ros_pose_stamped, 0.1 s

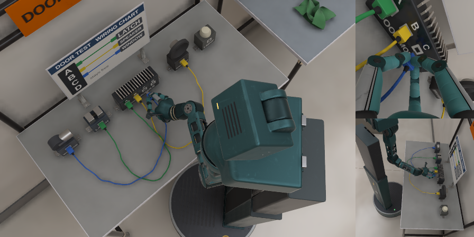R 363 -343 64, 68 -62 -39, -44 -77 46, 9, tips 0 -17 151, 0 0 150, -17 10 151. Base. Camera 168 225 1445, 5 -33 -94, -99 -11 -1
pose: {position: {x: 0.3627, y: -0.3430, z: 0.0635}, orientation: {x: 0.828, y: -0.092, z: 0.447, w: 0.326}}
gripper: {position: 0.0086}
thumb: {thumb_x: 0.0000, thumb_y: -0.0174, thumb_z: 0.1514}
index: {index_x: -0.0003, index_y: -0.0002, index_z: 0.1495}
middle: {middle_x: -0.0173, middle_y: 0.0100, middle_z: 0.1511}
base: {forward: 0.0000, left: 0.0000, turn_left: 0.000}

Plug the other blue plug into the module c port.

pose: {position: {x: 0.3683, y: -0.3485, z: 0.0655}, orientation: {x: 0.828, y: -0.092, z: 0.447, w: 0.327}}
gripper: {position: 0.0000}
thumb: {thumb_x: -0.0010, thumb_y: 0.0010, thumb_z: 0.1412}
index: {index_x: -0.0144, index_y: -0.0083, index_z: 0.1393}
middle: {middle_x: 0.0037, middle_y: -0.0080, middle_z: 0.1351}
